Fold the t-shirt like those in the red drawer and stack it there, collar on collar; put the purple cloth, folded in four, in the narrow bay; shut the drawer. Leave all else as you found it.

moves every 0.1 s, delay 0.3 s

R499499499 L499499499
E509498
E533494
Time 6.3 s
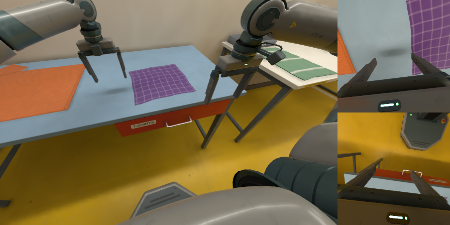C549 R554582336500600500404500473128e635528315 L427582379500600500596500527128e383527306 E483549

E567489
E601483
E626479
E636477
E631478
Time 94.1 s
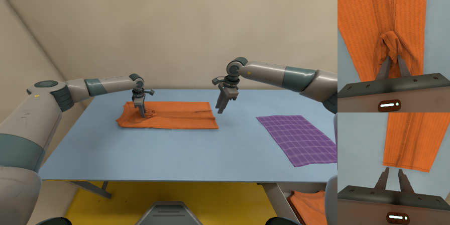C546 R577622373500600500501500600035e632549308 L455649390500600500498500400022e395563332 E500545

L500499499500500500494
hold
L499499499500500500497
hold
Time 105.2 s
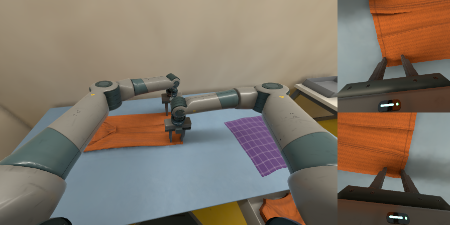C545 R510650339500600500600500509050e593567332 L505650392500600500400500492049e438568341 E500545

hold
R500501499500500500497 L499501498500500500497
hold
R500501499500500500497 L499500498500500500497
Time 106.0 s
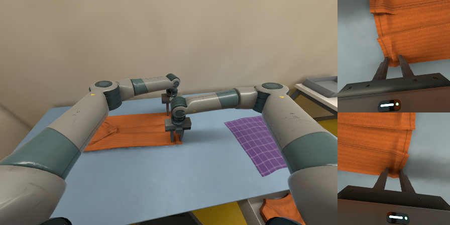C546 R511650339500600500600500509039e593567332 L505650392500600500400500492038e438568341 E500545

hold
R500501499500500500497 L500501499500500500497
Le503497500
R500501499500500500497 L499500499500500500497
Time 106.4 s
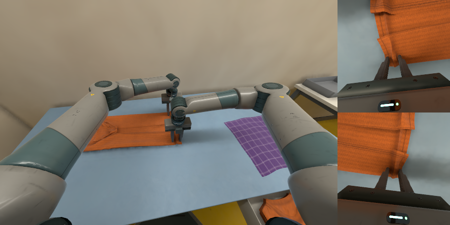C546 R510650339500600500600500509033e593567332 L505650392500600500400500492032e438568341 E500545

hold
R500501499500500500497 L499500499500500500497
hold
R500501499500501500497 L499501499500500501497
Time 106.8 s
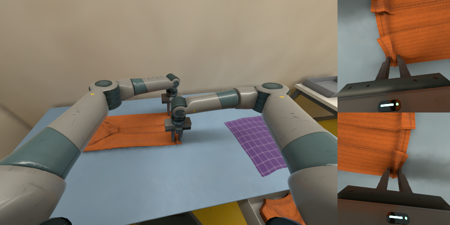C545 R510650339500600500600500509028e593567332 L505650392501600500400501492027e438567341 E500545

R500501499500501500490 L499501499500500501490
R500501499500500500490 L500501499500500500490
R500501499500500500492 L499500499500500500493
R500501499500500500493 L499500498500500500494
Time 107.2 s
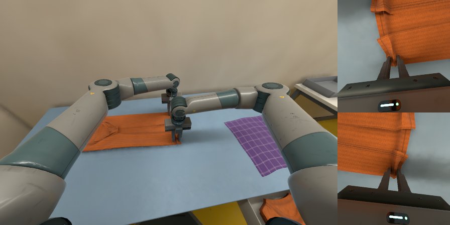C546 R510649339500600500600500509023e594567332 L505649392501600500400501492022e438567341 E500545

hold
hold
hold
hold
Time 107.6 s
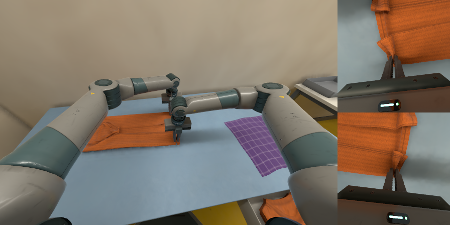C546 R510649339500600500600500508007e594567332 L505649392500600500400500492008e438567341 E500545

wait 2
R499493499 L498493499
R497485498e496489502 L496485499
R493473498 L493473498
R489463497 L490463497
R486458497 L486457497
R484456497 L483455497
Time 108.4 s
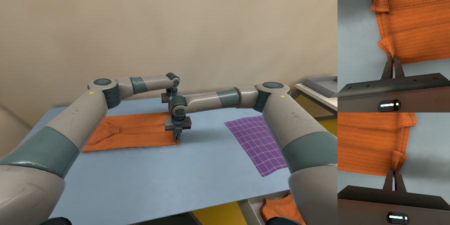C546 R510648338500600500600500508007e593566332 L505648391500600500400500492008e437566341 E500545

R481456497 L481455497
R479457497 L479457496
R476459496 L476458496
R474460496 L473461496
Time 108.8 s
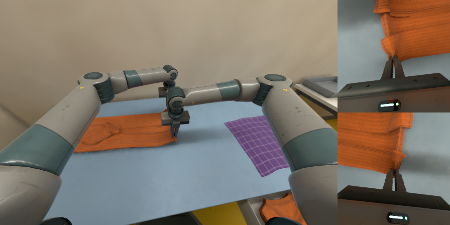C546 R506636338500600501600500508007e591560334 L501636391500600501400500492008e432560341 E500545

R471463495 L471462496
R469464496e468476505 L468464496e475481495
R467467495 L467466495e474479494
R465468495 L465469494e471482492
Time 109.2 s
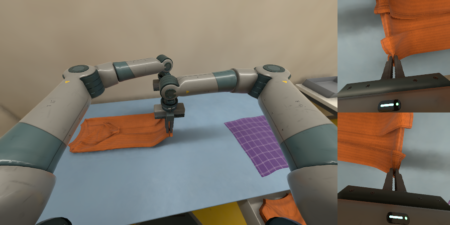C546 R499623337500600500600500508007e584552336 L494623390500600501400500492008e425553341 E500545

R466472494 L465472495
R467475495500500500500 L468475495
R473481496 L473480496
R480486497 L480486496
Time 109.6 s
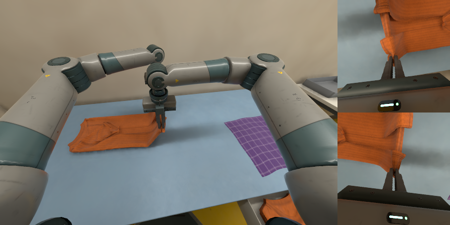C546 R489613337500600500600500508007e575544337 L484613389500600501400500492008e416546339 E500545

R488491497 L488491497
hold
hold
hold
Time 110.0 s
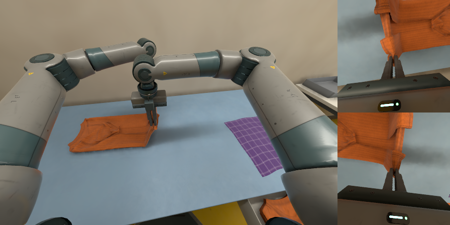C546 R481607336500600500600500508007e566540338 L475607389500600500400500492008e408543337 E500545

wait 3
R501500499 L502499498
R502500499
hold
hold
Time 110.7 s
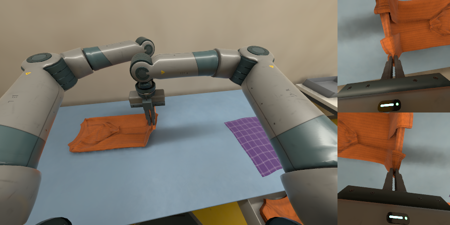C546 R479606335500600500600500508007e564539338 L474606389500600500400500492008e407542336 E500545

L501499499
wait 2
B500503500
B499511500
B498523500
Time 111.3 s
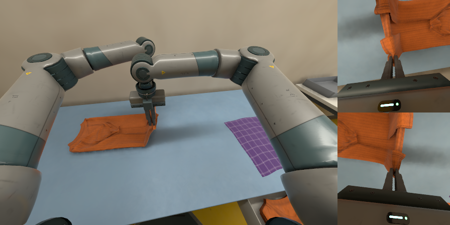C546 R480606336500600500600500508007e564539338 L475606388500600500400500492008e407542336 E500545

B496536500
B495548500
B494557500
B494562501
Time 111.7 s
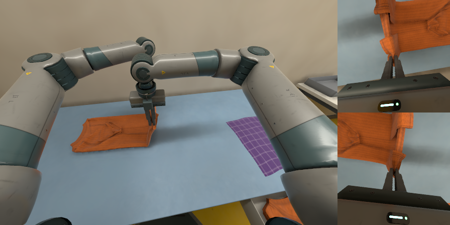C546 R479606335499600500600501508007e564539338 L474606388500600500400500492008e407542336 E500545

B494566501
B494567500
B494566500
R500499499 B494561501
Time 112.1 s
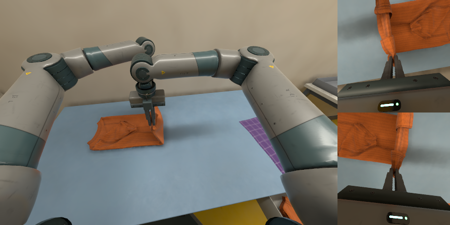C546 R480606336500600500600500508007e568539338 L475606389500600500400500492008e411542337 E500545

B495555501
B495546500
B496536500
B498523500
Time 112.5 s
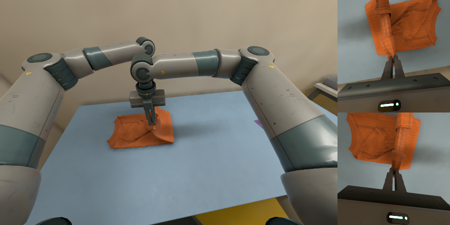C546 R480606336500600500600500508007e568539338 L475606388500600500400500492008e411542336 E500545

B499511500
hold
hold
hold
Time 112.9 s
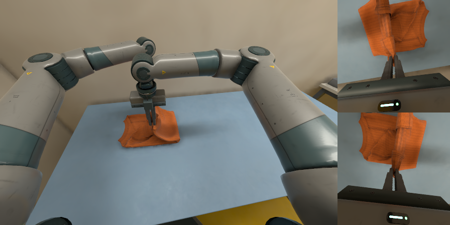C545 R481606336501600500600499508007e567539338 L476606389501600500400501492008e410542337 E500545

hold
hold
hold
hold
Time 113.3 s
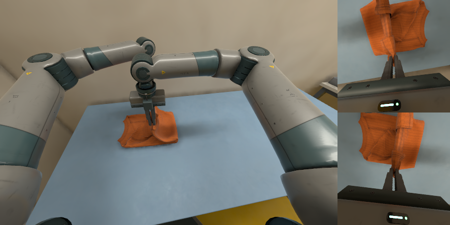C546 R479606336500600500600500508007e564539338 L475606388500600500400500492008e407542336 E500545

hold
hold
hold
hold
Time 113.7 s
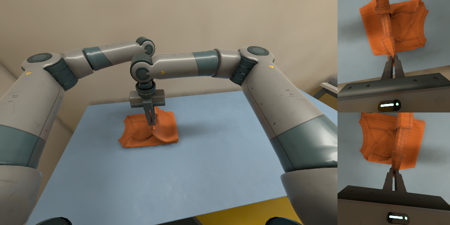C546 R480606336500600500600500508007e564539338 L475606388500600500400500492008e407542336 E500545

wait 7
R500500499 L500499499
R495503498 L495503498
R489508497 L489508497
R481514496 L481514496
R475520496 L475520496
R472524495 L471524496
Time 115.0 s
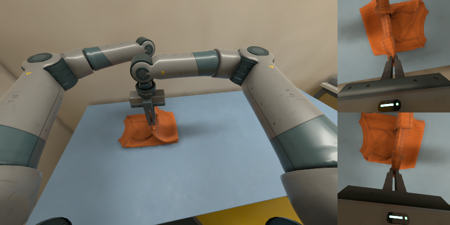C546 R479607336500600500600500508007e564539338 L474606389500600500400500492008e407542336 E500545

R471526495 L471527495
R472528495 L472528495
R474529495 L473529495
R475530496 L475531495e483515493
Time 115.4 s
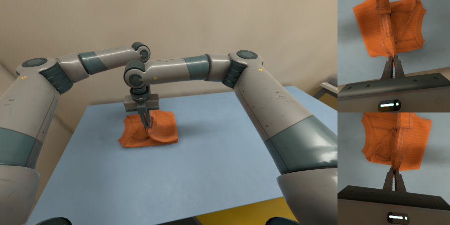C546 R473612335500600500600500508007e557543339 L468612388500600500400500492008e401546334 E500545

R477532496 L476531496
R478533496 L478533496
R480534497 L479533496
R482535497 L481535496
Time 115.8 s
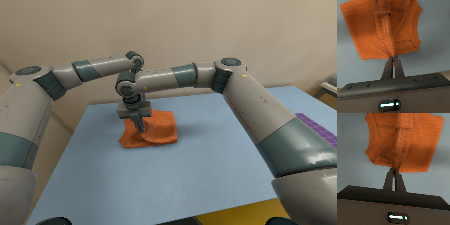C546 R464621334501600500600499508007e548548339 L459621387500600500400500492008e394551332 E500545

R483535497 L483535496
R486534497 L486534497
R488531497 L488531498
R491526498 L490526498
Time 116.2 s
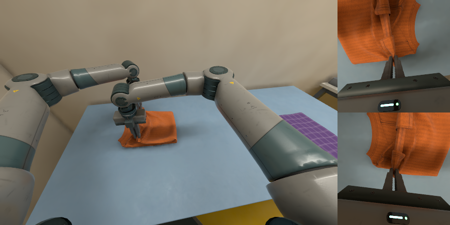C546 R458631333501600500600499508007e542555338 L452631386500600500400500492008e389556329 E500545

R494519498 L493519498
R497511499 L496511498
R499505499 L499505499
hold
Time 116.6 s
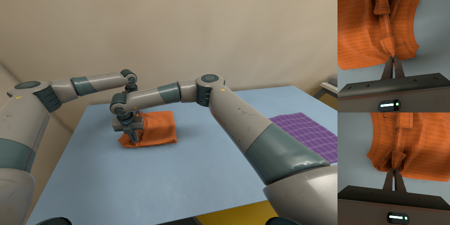C546 R453642333500600500600500508007e537561337 L448642386500600500400500492008e387562328 E500545

L501500499
hold
hold
R501500499500500500540 L501499499500500501540
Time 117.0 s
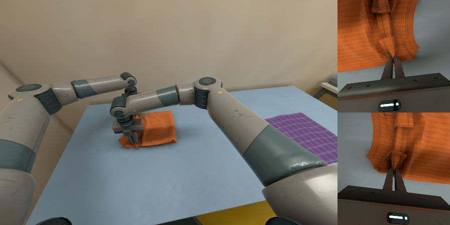C546 R452645333500600500600500508007e536563337 L447645386500600500400500492008e386563327 E500545

R501500499500500500540 L501499499500500501540
R501499499500500500540 L501499499500500500540
R501499499500500500523 L501499499500500500529
hold
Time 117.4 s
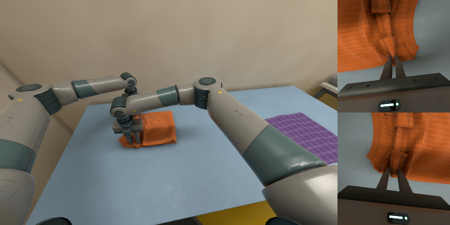C546 R452645333500600500600500508043e536563337 L447645386500600500400500492026e386563327 E500545

hold
hold
hold
hold
hold
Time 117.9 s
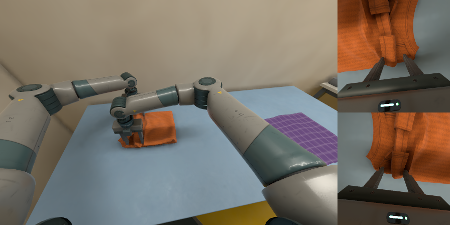C546 R452645333500600500600500508070e536564336 L447645386500600500400500492070e386563327 E500545

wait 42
R500496499 L500496499
R498492499 L498492499
R496486498 L496486498
R493480498 L493480497
R491476497 L491475497e495486498
R490474497 L489473497
R489474496 L489473497
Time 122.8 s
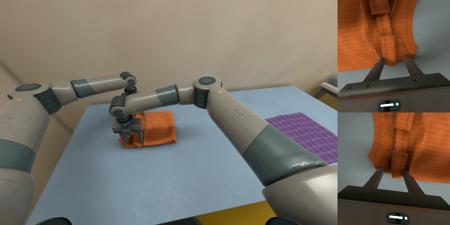C546 R452643333500600500600500508070e535563336 L446643386500600500400500492070e386563327 E500545

R490476497 L490476497
R491479497 L491479497
R493483498 L492483498
R495488498 L495488498
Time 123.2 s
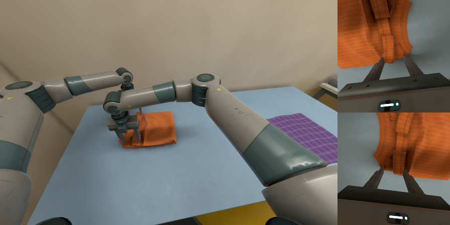C546 R449638332500600500600500508070e532559336 L443637385500600500400500492070e383560326 E500545

hold
L500496498
hold
L501498499
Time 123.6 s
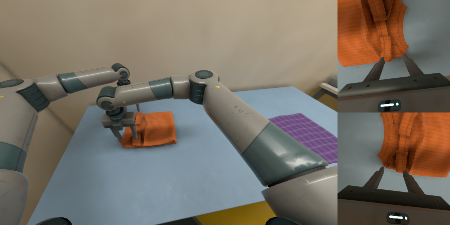C546 R446632332500600500600500508070e530556336 L440632385500600500400500492070e380557324 E500545

hold
hold
R503502501500500501540 L503502498500500500540
R504505503500500501540 L506505497500500500540
R506510506500500500535 L509510496500500500532
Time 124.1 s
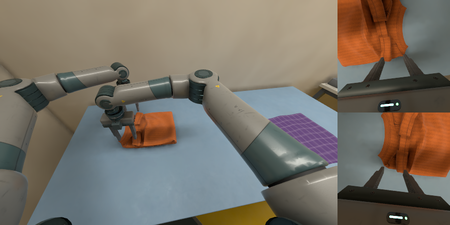C546 R445631332500600500600500508070e530556335 L440631385500600500400500492070e380557324 E500545

R507514508 L511514495
R507518507 L509518495
R506520505 L507520496
R504522502 L504521498
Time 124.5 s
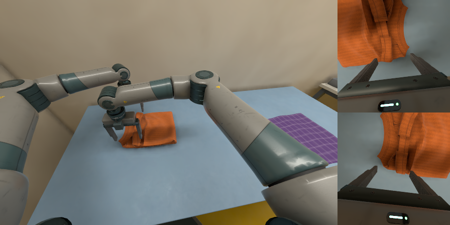C546 R446633333500600500600500508120e531557336 L442633384500600500400500492120e381558325 E500545

R502522500 L503521498
R501521499 L501520499
R501519499 L501519499
R501515499 L501515499
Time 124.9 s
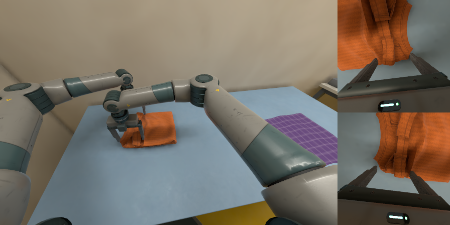C546 R448640335500600500600500508120e532560336 L443640383500600500400500492120e382561325 E500545

R501511499 L501511499
L501506499
hold
hold
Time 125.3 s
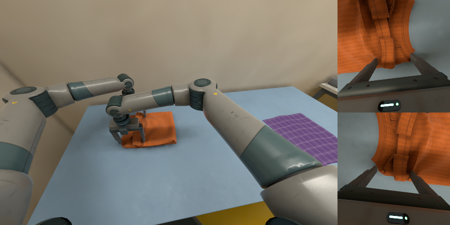C546 R448646335501600500600499508120e531564335 L444646383500600500400500492120e383565325 E500545

hold
hold
hold
hold
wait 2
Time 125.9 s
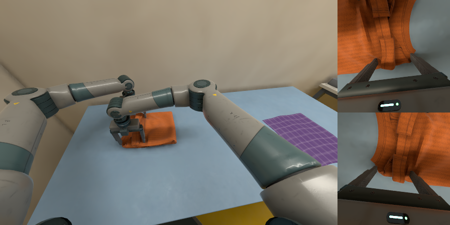C546 R448647335500600500600500508120e531565335 L444647383500600500400500492120e383566325 E500545

hold
R497499499 L497498498
R492499498 L493498498
R486498497 L487497497
R482497496 L482497496
R479496496 L479496496
R478496496 L478496496e488496492
R478495496 L478495496
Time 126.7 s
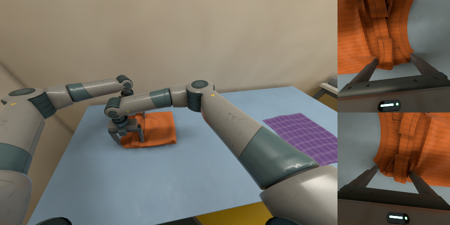C546 R445647335500600500600500508120e529565335 L441647383500600500400500492120e381565324 E500545

R478494496 L478494496
R478494497 L478494497
R478493497 L478493497
R478493497 L478492497
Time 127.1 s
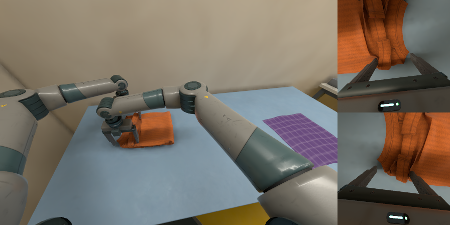C546 R438646334501600500600499508120e523566333 L434646382500600500400500492120e377565321 E500545

R479492497 L479491497
R484488497 L483488498
R489484498 L489484498
R495480499 L494481499
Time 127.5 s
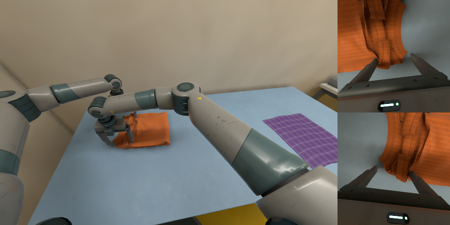C546 R431645334501600500600499508120e516565330 L427645382500600500400500492120e373564318 E500545

R499480499 L498480499
R501483499 L500483499
R501487499 L501486499
R501491499
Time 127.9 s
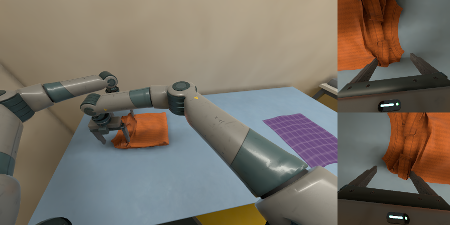C546 R428640333501600500600499508120e512563328 L424640381500600500400500492120e370562316 E500545

hold
hold
L501498499
R501499499
